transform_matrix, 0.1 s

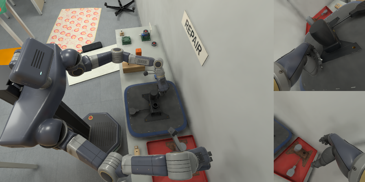R 677 -318 360, 0 1 -100, 98 21 0, 88, tips 15 -5 124, 20 98 126, 4 98 125, -13 99 122, -28 99 105. L 630 144 70, 1 -5 -100, -28 96 -5, 1, tips 17 -34 107, 18 -56 108, 6 -44 69, -10 -41 62, -21 -40 56. Base. Camera 460 -374 1039, 0 49 -87, 100 -3 -2
right matrix: -0.209 0.978 -0.004 0.677 0.978 0.209 0.006 -0.318 0.006 -0.003 -1.000 0.360; gripper: 0.088; thumb: 0.015 -0.005 0.124; index: 0.020 0.098 0.126; middle: 0.004 0.098 0.125; ring: -0.013 0.099 0.122; little: -0.028 0.099 0.105
left matrix: -0.960 -0.279 0.012 0.630 -0.279 0.959 -0.050 0.144 0.003 -0.052 -0.999 0.070; gripper: 0.001; thumb: 0.017 -0.034 0.107; index: 0.018 -0.056 0.108; middle: 0.006 -0.044 0.069; ring: -0.010 -0.041 0.062; little: -0.021 -0.040 0.056
base: 0.000 0.000 0.000

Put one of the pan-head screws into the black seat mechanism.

right matrix: -0.209 0.978 -0.004 0.677 0.978 0.209 0.005 -0.318 0.006 -0.003 -1.000 0.361; middle: 0.004 0.098 0.126; little: -0.028 0.099 0.106
left matrix: -0.960 -0.279 0.012 0.631 -0.280 0.959 -0.050 0.144 0.002 -0.051 -0.999 0.068; gripper: 0.000; thumb: 0.017 -0.036 0.106; index: 0.019 -0.055 0.107; little: -0.021 -0.039 0.056
